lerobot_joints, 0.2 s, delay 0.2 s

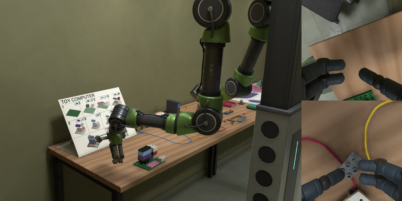R joints 21 14 65 -40 -85 -80, 482 -447 24, 0 0 -100, 43 90 0, 19, tips 0 -19 129, 12 17 130, -12 18 131. L joints 25 -7 98 33 -67 123, 447 330 67, 0 0 -100, 90 -44 0, 19, tips 0 19 129, 12 -18 131, -12 -17 130. Torso joints 738. Base. Camera -494 1161 672, 64 -72 -26, -74 -67 2
{"right_j1.pos": 20.7, "right_j2.pos": 14.4, "right_j3.pos": 65.5, "right_j4.pos": -39.9, "right_j5.pos": -85.2, "right_j6.pos": -79.9, "right_grip.pos": 15, "right_thumb_x.pos": 0.0, "right_thumb_y.pos": -18.8, "right_thumb_z.pos": 129.0, "right_index_x.pos": 11.5, "right_index_y.pos": 17.5, "right_index_z.pos": 130.4, "right_middle_x.pos": -11.5, "right_middle_y.pos": 17.7, "right_middle_z.pos": 130.6, "left_j1.pos": 24.9, "left_j2.pos": -7.2, "left_j3.pos": 98.2, "left_j4.pos": 32.9, "left_j5.pos": -66.9, "left_j6.pos": 122.6, "left_grip.pos": 15, "left_thumb_x.pos": 0.0, "left_thumb_y.pos": 19.0, "left_thumb_z.pos": 129.5, "left_index_x.pos": 11.5, "left_index_y.pos": -17.6, "left_index_z.pos": 130.5, "left_middle_x.pos": -11.5, "left_middle_y.pos": -17.4, "left_middle_z.pos": 130.5, "t1.pos": 737.6, "forward.pos": 0.0, "left.pos": 0.0, "turn_left.pos": 0.0}

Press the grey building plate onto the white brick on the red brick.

{"right_j1.pos": 20.7, "right_j2.pos": 15.3, "right_j3.pos": 61.2, "right_j4.pos": -40.2, "right_j5.pos": -82.6, "right_j6.pos": -77.6, "right_grip.pos": 10, "right_thumb_x.pos": 0.0, "right_thumb_y.pos": -14.8, "right_thumb_z.pos": 129.0, "right_index_x.pos": 11.5, "right_index_y.pos": 13.0, "right_index_z.pos": 130.4, "right_middle_x.pos": -11.5, "right_middle_y.pos": 13.2, "right_middle_z.pos": 130.6, "left_j1.pos": 24.9, "left_j2.pos": -7.3, "left_j3.pos": 98.3, "left_j4.pos": 32.9, "left_j5.pos": -66.9, "left_j6.pos": 122.6, "left_grip.pos": 16, "left_thumb_x.pos": 0.0, "left_thumb_y.pos": 18.8, "left_thumb_z.pos": 129.1, "left_index_x.pos": 11.5, "left_index_y.pos": -17.9, "left_index_z.pos": 130.6, "left_middle_x.pos": -11.5, "left_middle_y.pos": -17.4, "left_middle_z.pos": 130.1, "t1.pos": 737.6, "forward.pos": 0.1, "left.pos": 0.0, "turn_left.pos": 0.0}
